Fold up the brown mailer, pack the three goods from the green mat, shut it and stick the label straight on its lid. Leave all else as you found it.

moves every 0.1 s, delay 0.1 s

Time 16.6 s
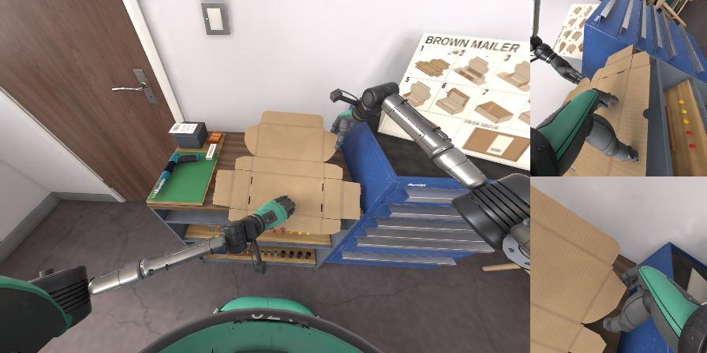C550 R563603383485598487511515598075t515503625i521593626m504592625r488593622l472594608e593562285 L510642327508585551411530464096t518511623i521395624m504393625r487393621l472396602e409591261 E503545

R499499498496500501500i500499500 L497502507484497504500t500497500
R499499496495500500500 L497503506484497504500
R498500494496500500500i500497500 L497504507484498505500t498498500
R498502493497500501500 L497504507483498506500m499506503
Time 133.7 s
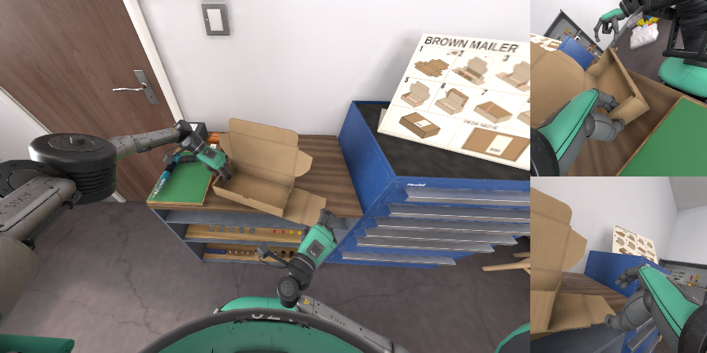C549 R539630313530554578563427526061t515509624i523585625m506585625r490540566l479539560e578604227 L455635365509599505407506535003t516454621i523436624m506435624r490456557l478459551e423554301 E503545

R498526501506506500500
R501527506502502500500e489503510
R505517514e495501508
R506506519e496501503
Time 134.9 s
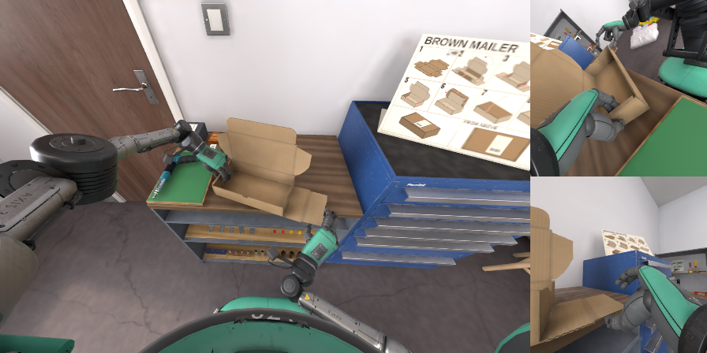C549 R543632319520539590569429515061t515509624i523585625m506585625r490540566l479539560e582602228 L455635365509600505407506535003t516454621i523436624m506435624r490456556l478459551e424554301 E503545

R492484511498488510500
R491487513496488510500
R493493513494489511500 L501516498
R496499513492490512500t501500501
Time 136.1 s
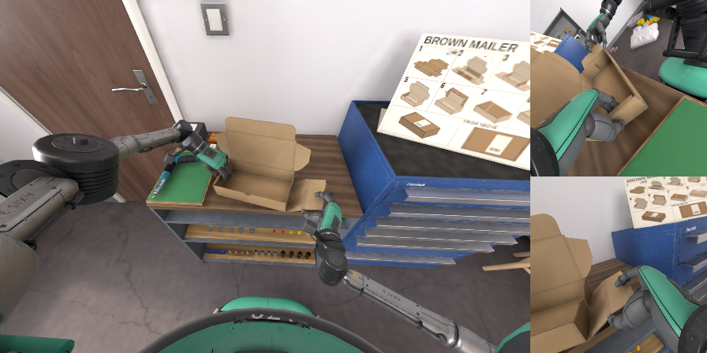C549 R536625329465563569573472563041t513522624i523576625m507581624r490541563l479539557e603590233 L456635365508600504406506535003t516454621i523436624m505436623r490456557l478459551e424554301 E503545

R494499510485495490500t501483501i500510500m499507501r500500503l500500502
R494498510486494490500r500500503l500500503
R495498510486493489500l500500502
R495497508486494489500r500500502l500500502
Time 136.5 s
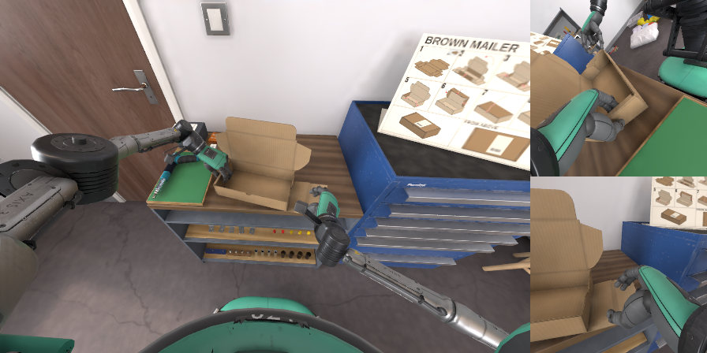C550 R534624331470580551563476574057t515512624i523583625m506584625r490540565l479539558e603589240 L456635365508600505406506535003t516454621i523435624m505436623r490456556l478459551e424554301 E503545

R495496507486494489500r500500501
R494496507487494491500
R496498505492496494500
R499500503497499498500
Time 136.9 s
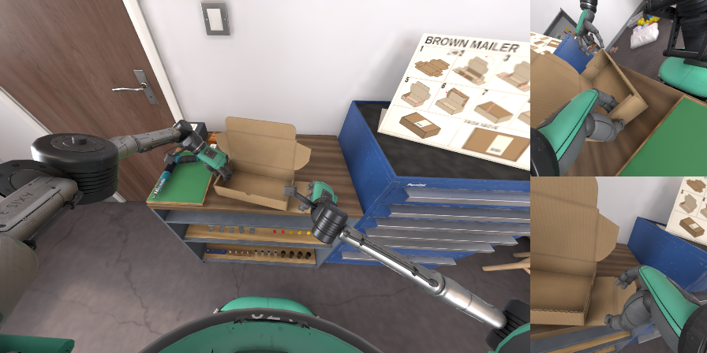C550 R532623333479592533552482583061t515509624i523584625m506585625r490540566l478539560e600589248 L456635365508600505406506535003t516454621i523435624m505436623r490456556l478459551e424554301 E503545

R500501502
hold
L498514497
L498510497
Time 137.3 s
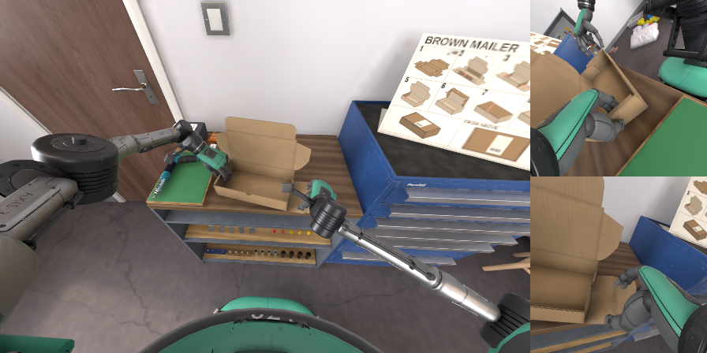C550 R532623332480593532552483584061t515509624i523584625m506585625r490540566l478539560e600589248 L456635365508600505406506535003t516454621i523435624m505436623r490456557l478459551e424554301 E503545

L498505497
L498502497
L497499498
L494499502501500500500
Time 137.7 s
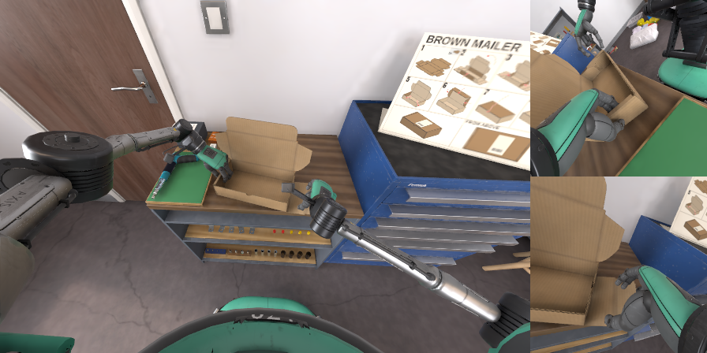C550 R532623332480593532552483584061t515509624i523584625m506585625r490540566l478539560e600589247 L456634363507600503406506535003t516454621i523435624m505436624r490456557l478459551e422553299 E503545

L492499507502500499500
L490500510503500499500
L491500510503500499500
L494500506502500499500
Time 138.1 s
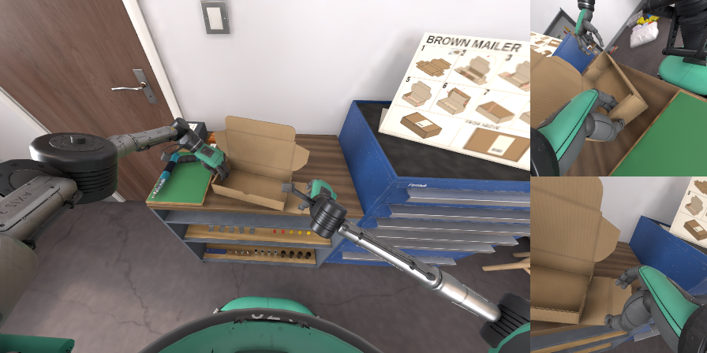C550 R533623332480593532552483584061t515509624i523584625m506585625r490540566l478539560e600589247 L452634366508599507407505535003t516453621i523435624m505435624r490456556l478459551e426555300 E503545

L498500502
hold
hold
R499500496506502499500 Lt502480490i499511497m500511495
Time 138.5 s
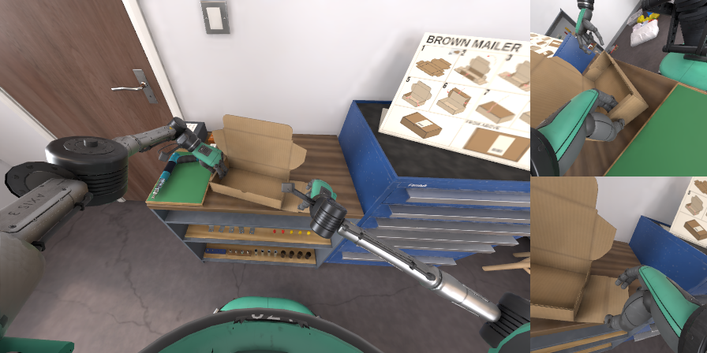C550 R533623332480593532552483584061t515509624i523584625m506585625r490540566l478539560e600589247 L451634368509599508407506535003t516453621i523435624m505435624r490456556l478459551e427556300 E503545

R498500493512505498500 L500498500t501494498i500503499m500503499
R497500491514506498500e495507490 L500488501t500501500i500499500m500499500
R497500491514506498500e495507492 L500477501t500501500i500499500m500499500
R497501491514506498500e493507491 L501473500500498500500t500502500i500499500m500499500
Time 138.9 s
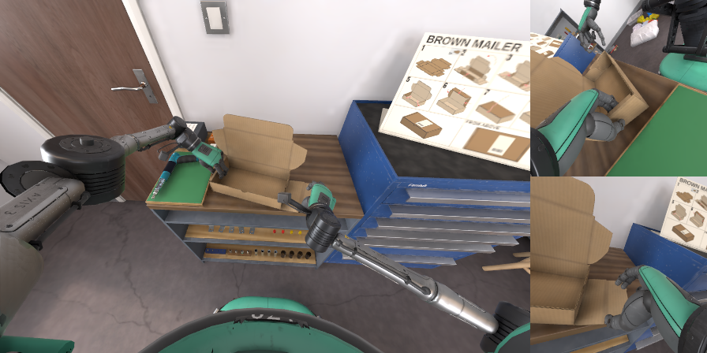C550 R532622330485586548557468576061t515509624i523584625m506585625r490540566l478539560e598592243 L451631368509599508406505535007t516455622i523433625m506433625r490456556l478459551e423552300 E503545

R497502492514506498500e491508491 L504475498499496500500t500502500i500498500m500498500
R498502493514506498500e490508493 L519482492498492499500t500509501i500494500m500495500r500501502l500501501
R499502494514506498500 L536492486496488499500t499517502m500494500r500502504l500501503
R501502493514506498500 L546497484495486499500t499516502i500497500m500497500r500502506
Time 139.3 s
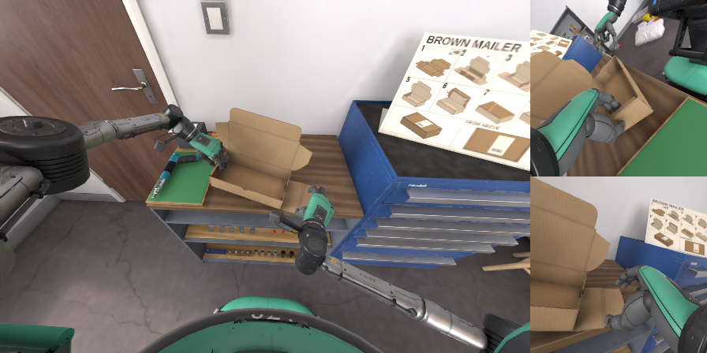C550 R532622328492575566562452562061t515509624i523584625m506585625r490540566l478539560e595595239 L457622366509599507404506526017t516461622i523429625m506430625r490457557l478459552e413544298 E503545

R505504492515506498500 L548500484496486499500i500501500m501500500r500500504l501501505
R510506491514506498500 L545507485497489500500i500503500m501503500r500499503
R515507490514506498500 L541514486497492500500i500503500m500503500r500500502l500500503
R516508491514506498500 L537522488497492499500t500501500i500503500r500500502l500500502
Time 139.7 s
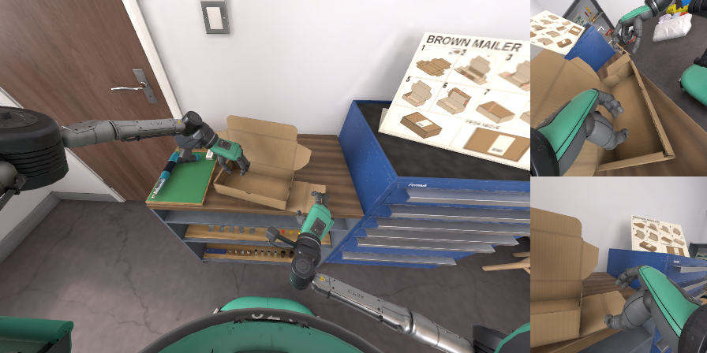C550 R535624325501559581566439544061t515509624i523584625m506585625r490540566l478539560e593597236 L477623359508600502401508508030t515474624i523429625m507429625r490458563l478460557e414542298 E503545

R516510491514506498500 L530529491498491499500
R512511493514506498500 L517531495499494499500r500501501l501500501
R508513495513505498500 L506529498r500501501l501500501
R504517499508503499500 L500524499
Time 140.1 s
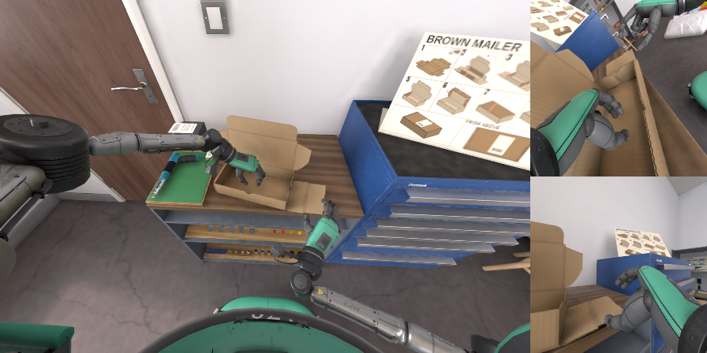C550 R541627322510540591567430524061t515509624i523584625m506585625r490540566l478539560e589599234 L487635356509600500400509498029t515475624i523431625m506431625r490459565l479460558e419549299 E503545

R502519502 L499518500r500501501
R501513503 L499515498
Lt498502501
hold
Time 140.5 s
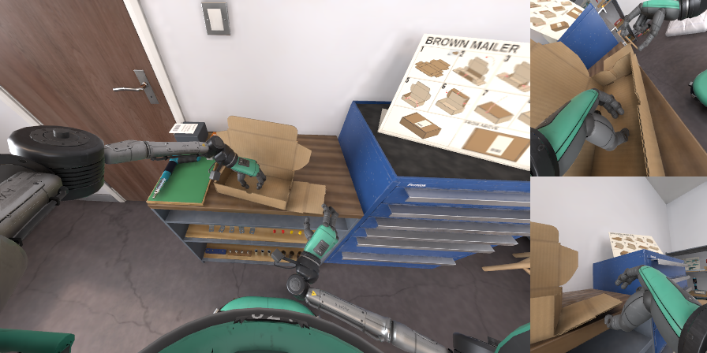C549 R542633323512535593567428519061t515509624i523584625m506585625r490540566l478539560e586600236 L487638358508600501400508497028t516474623i523431625m506431625r490460566l479460559e420550301 E503545

Lt498503502
L500514498
Lt497503502
R501501502
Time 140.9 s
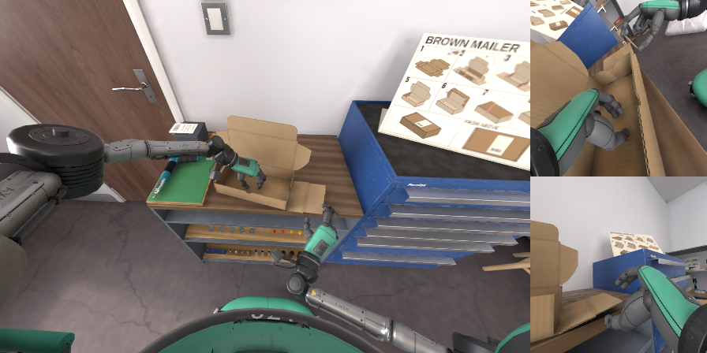C550 R542633323512536593567428519061t515509624i523584625m506585625r490540566l478539560e587600236 L487638357508600501400508498029t517474624i523431625m506431625r490460566l479460559e421550301 E503545

Lt496503502
hold
hold
Lt495503501
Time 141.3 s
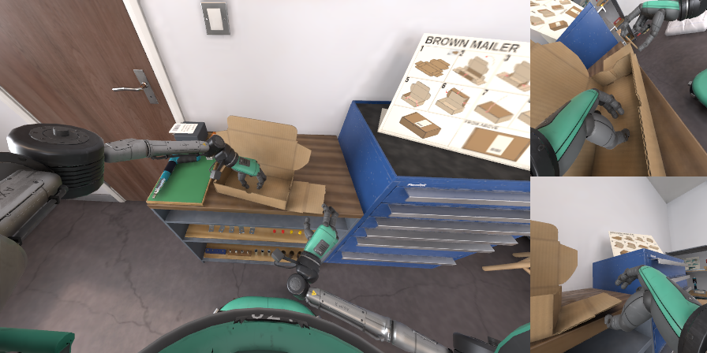C550 R542633323512536593567428519061t515509624i523584625m506585625r490540566l478539560e587600236 L487638357507600500400507497029t516475625i523431625m506431625r490460566l479460559e421550301 E503545

Lt495504501
R505501505 Lt495504500
R513503509e509495505
R516502513 Lt495504500
R513500515
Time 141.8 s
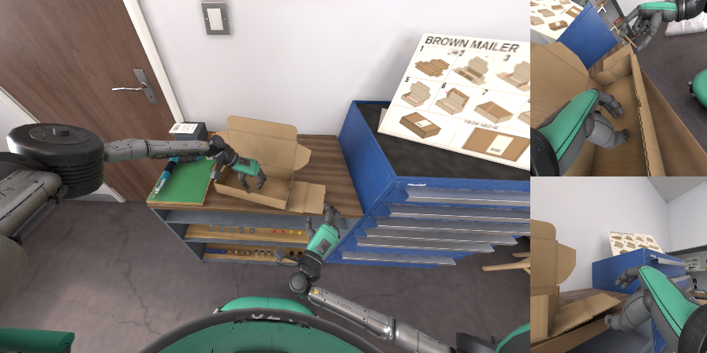C550 R546634325512536593567428519061t515509624i523584625m506585625r490540566l478539560e589599238 L488638357507600500400507497029t516475624i523431625m506431625r490460566l479460559e421550301 E503545

R509498516
R505497516 Lt495503501
R502493514499498501500
R497487511499496503500 Lt494503501
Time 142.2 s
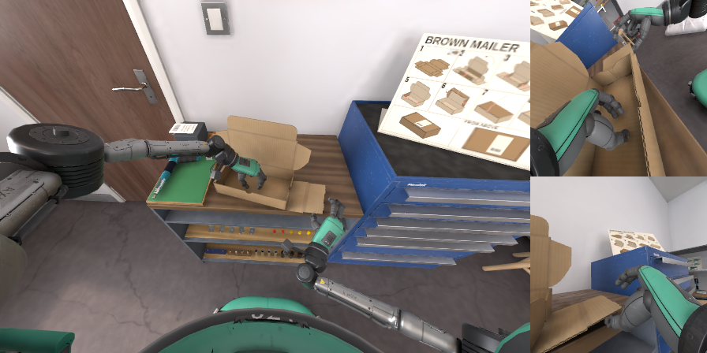C550 R549632330512536593567429519061t515508624i523584625m506585625r490540566l478539560e591598240 L488638357507600500400507497029t516475624i523431625m506431625r490460566l479460559e421550301 E503545

R494485510498494506500 Lt494504501
R492486511496491509500
R492488512495488510500
R492492512495487510500
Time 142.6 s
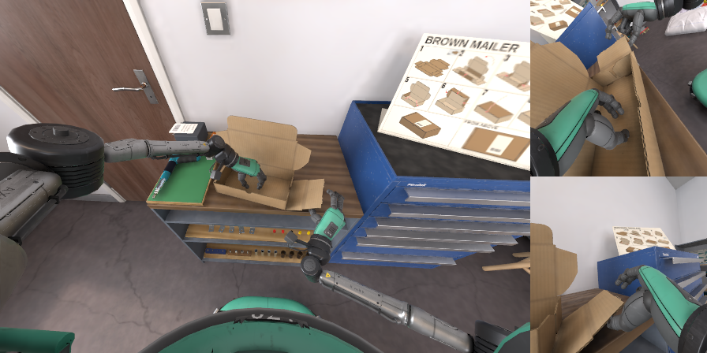C549 R546626334497540592571437530061t514508624i523584625m506585625r490540566l478539560e597594240 L488638357507600500400507497029t515475625i523431625m506431625r490460566l479460559e421550301 E503545

R494496512494489510500t501501500
R495499512491491510500 Lt494504500
R496501512489492511500
R498502511489492511500
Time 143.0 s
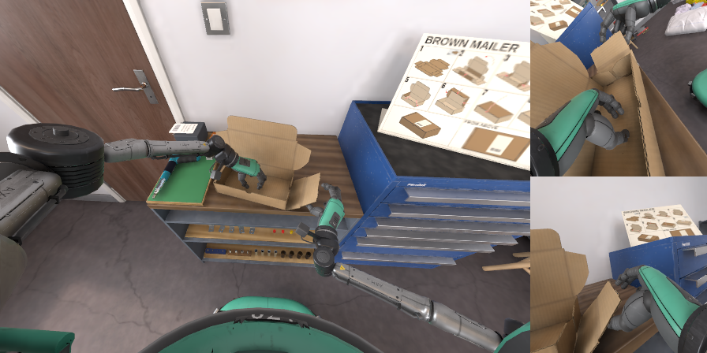C550 R543625338476547585573452548061t514508624i523584625m506585625r490540566l478539560e603589240 L488638357507600500400507497030t515475624i523431625m506431625r490460566l479460559e420550301 E503545

R499502510489492510500
R498502509489492509500t502501500e514485506
R497500509489493504500
R496499509488494497500 Lt494503501
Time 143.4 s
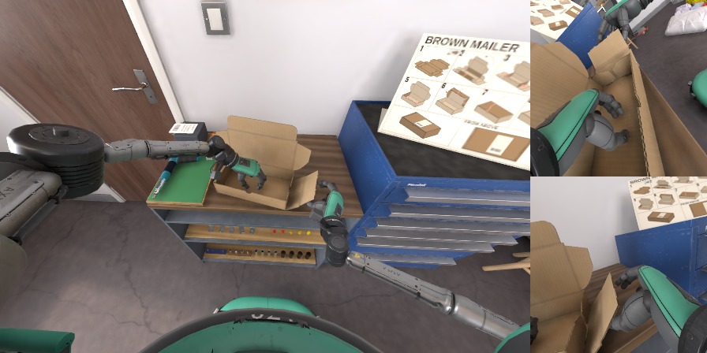C549 R541625340460555573572470563061t514509624i523584625m506585625r490540566l478539560e608584242 L488638357507600500400507497030t515476624i523431625m506431625r490460566l479460559e420550301 E503545

R495498509488494491500t503501501
R495497508488494489500
R495498508488494489500
R495498508488494489500t502500500
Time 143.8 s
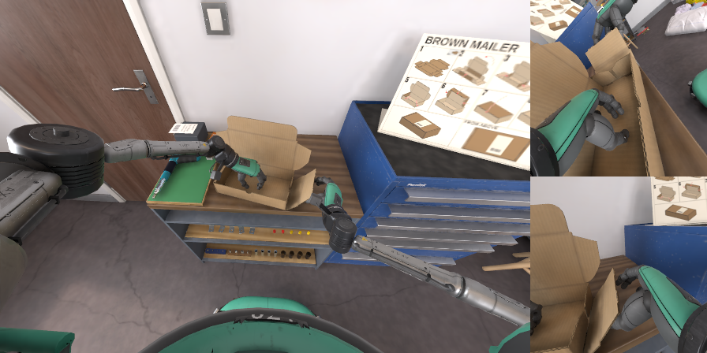C549 R539625342461570560564473572061t515509625i523584625m506585625r490540566l478539560e609581246 L488638357507600500400507497029t515475624i523431625m506431625r490460566l479460559e421550301 E503545

R495497508488494489500 Lt493504501
R495497508488494489500
R495497507488495489500
R495496507488495489500
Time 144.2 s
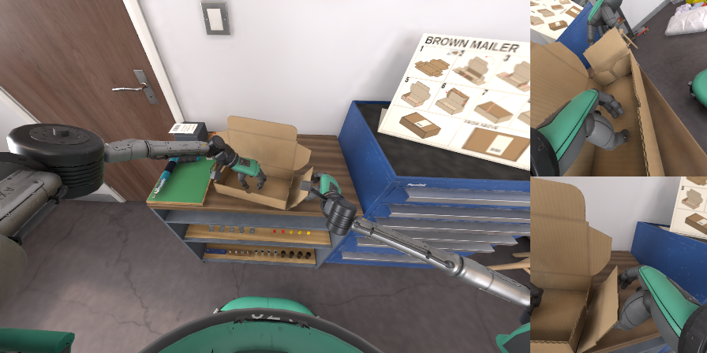C549 R537624343469584543552477582061t516509625i523584625m506585625r490540566l478539560e609579253 L488638357507600500400507497030t515475624i523431625m506431625r490460566l479460559e420550301 E503545

R496497506490495492500
R497499504 Lt493503501
R499501502498500499500t500500499
hold
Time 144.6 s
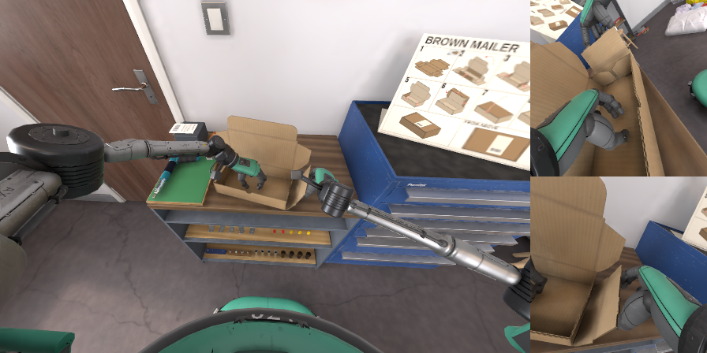C550 R536623344476592530544482588060t516509625i523584625m506585625r490540566l478539560e607577259 L488638357507600500400507497029t515475624i523431625m506431625r490460566l479460559e421550301 E503545

R500501503t499499500
R498498501500496500500t499505500i500495500m500495500 Lt494503501
R494494498499488499500t499506500m500490500e510488500
R492491496498483499500t500505500i500495500m500495500
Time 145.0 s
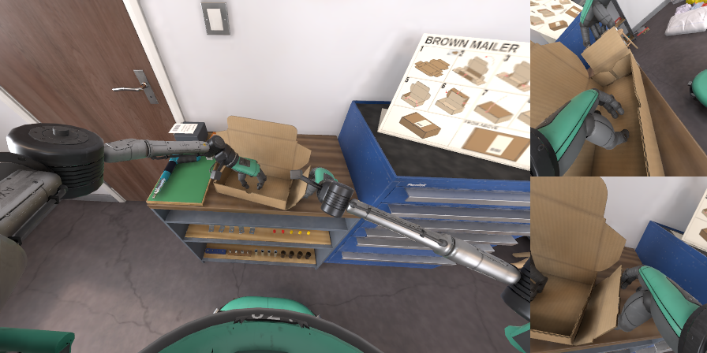C550 R535622343476592529540482590056t515511624i523582625m506582625r490540566l478539560e609575259 L488638357507600500400507497029t515475625i523431625m506431625r490460566l479460559e421550301 E503545

R492491496498481499500t500504500i501495500m500495500
R492492498498481499500t500504500i501495500m500497500
R493494500498481499500 Lt494503500
R495497501499482499500t500506500i500497500m500497500l500500499
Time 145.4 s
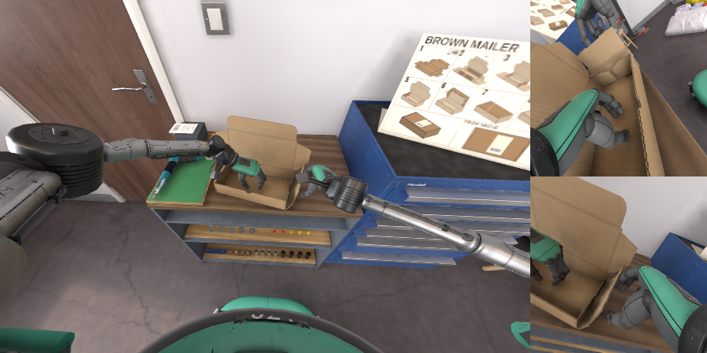C549 R532617340471594519513484598044t515517624i524576625m506575625r490540566l478539560e613569258 L488638357507600500400507497029t515475625i523431625m506431625r490460566l479460559e420550301 E503545

R497499502502482498500t501520496i499490498m500491497r500500497l500500498
R497501502505483498500t503530492i499484497m500485496l501500497
R498502503507484498500t500495501i500502501m500503501r500500501l501500501
R498503503508484498500i501509502r500500502
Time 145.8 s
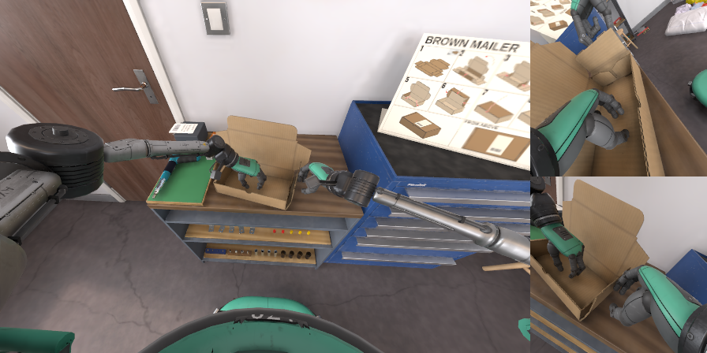C550 R530617340469594516490480598016t516535621i523566624m506566623r490540564l478539558e615566257 L488638357507600500400507497029t515475625i523431625m506431625r490460566l479460559e420550301 E503545

R499504503509484497500i501513502 Lt494503500
R499504503510484497500i501509501
R498504503509484498500 Lt494504500
R498504504510484499500i501504500
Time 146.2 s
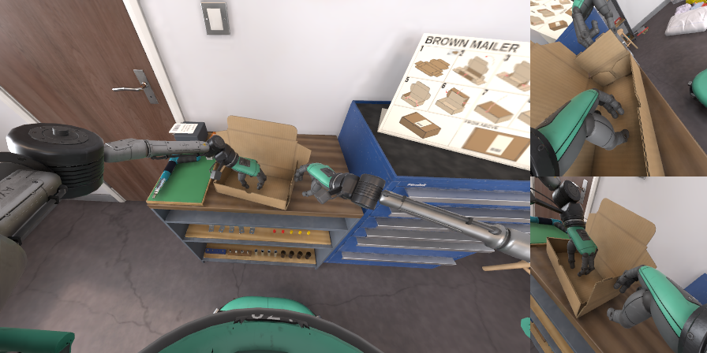C550 R529618340468592522463467587041t515520625i524577626m506574625r490540566l479539560e618562256 L488638357507600500400507497030t515475624i523431625m506431625r490460566l479460559e420550301 E503545

R497505504511485500500i501501500
R496506504511486501500
R495506504512486502500i500499500
R494507505512486502500i500498499 Lt495503501
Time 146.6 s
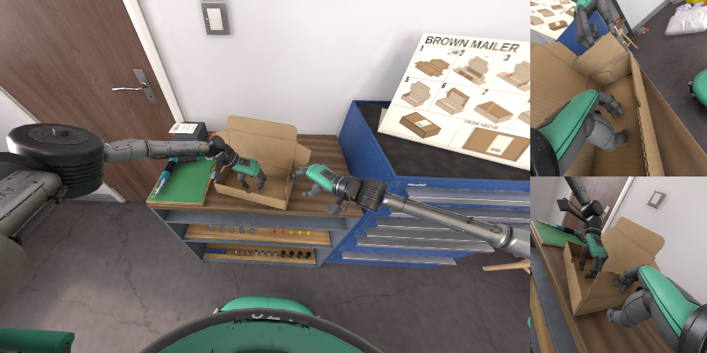C550 R528619341462588530446453570042t515519625i524578626m506575625r490540566l479539560e618561257 L488638357507600500400507497030t515476624i523431625m506431625r490460566l479460559e420550301 E503545

R493508506512486502500
R492509507510486501500i500499500 Lt495502501
R491511508506484498500
R491511509502483495500
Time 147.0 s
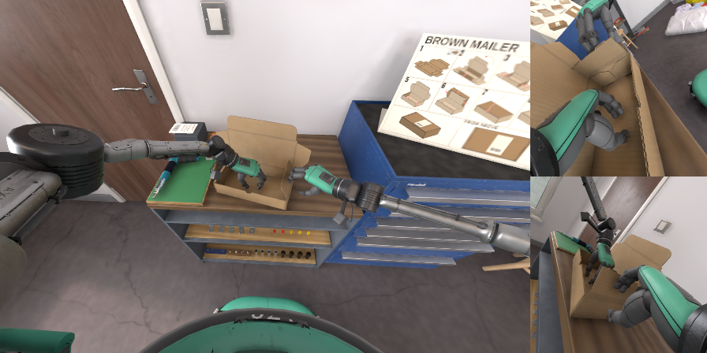C549 R525621343453581535435442548041t515519625i523575625m506575625r490540566l479539560e615559264 L487638357507600500400507497030t515476624i523431625m506431625r490460566l479460559e420550301 E503545

R493511510499483493500 Lt496502501
R494512509497485490500i501500500
R495512508495487487500
R496512506493491485500
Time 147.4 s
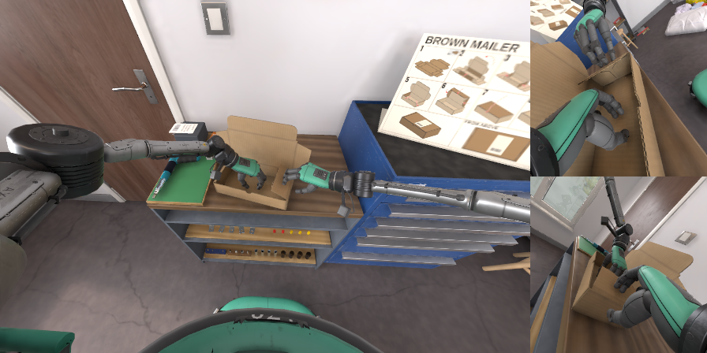C550 R522625346456586524419450531042t515519625i524576625m506575625r490540566l479539560e608549278 L487638357507600500400507497029t516475624i523431625m506431625r490460566l479460559e420550301 E503545

R497513505493496483500i500498500m501500500
R498511504495499486500
R499506503497500493500
hold
